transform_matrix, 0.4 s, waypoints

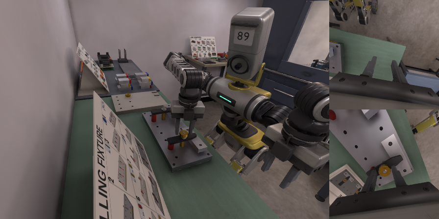R 409 86 75, 0 0 -100, -91 41 0, 41. L 329 376 119, 0 0 -100, 8 100 0, 42. Base. Camera 722 474 449, -43 -75 -50, -88 47 6
right matrix: -0.406 -0.914 -0.002 0.409 -0.914 0.406 -0.001 0.086 0.002 0.001 -1.000 0.075; gripper: 0.041
left matrix: -0.996 0.084 -0.001 0.329 0.084 0.996 0.000 0.376 0.001 0.000 -1.000 0.119; gripper: 0.042
base: 0.000 0.000 0.000

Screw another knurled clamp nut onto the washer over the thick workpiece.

right matrix: -0.285 -0.959 0.000 0.416 -0.959 0.285 -0.002 0.021 0.002 0.000 -1.000 0.105; gripper: 0.046
left matrix: -0.996 0.094 0.002 0.329 0.094 0.996 0.003 0.376 -0.002 0.003 -1.000 0.119
